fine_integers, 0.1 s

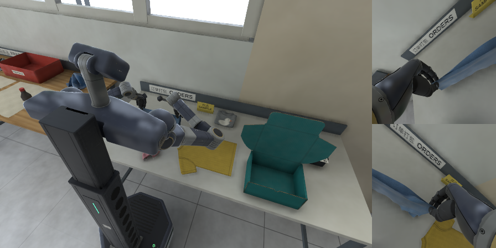R 505 -129 125, 0 1 -100, 100 -1 0, 1, tips 16 38 123, 21 53 124, 4 54 125, -13 50 122, -28 51 110. L 498 134 123, 0 -1 -100, -100 1 0, 1, tips 16 -40 123, 21 -56 125, 4 -56 125, -13 -53 122, -28 -54 109. Base. Camera -417 -473 923, 72 22 -66, 33 -94 4
50538,-12880,12510,-22267,-22147,-109,57,1586,3780,12272,2087,5323,12434,392,5351,12474,-1270,4990,12189,-2761,5131,10952,49762,13430,12346,22063,-22280,26,80,1555,-4024,12253,2106,-5562,12457,387,-5646,12470,-1273,-5273,12186,-2750,-5424,10908,0,0,0

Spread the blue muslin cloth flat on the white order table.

49137,-12966,14850,-22253,-22156,-56,0,1560,4168,12172,2070,5118,12362,405,5194,12368,-1270,5044,12190,-2753,5128,10952,48634,13585,14687,22049,-22278,-24,51,1537,-4336,12156,2083,-5299,12363,391,-5563,12439,-1273,-5174,12186,-2704,-5484,10906,-16,-1,0
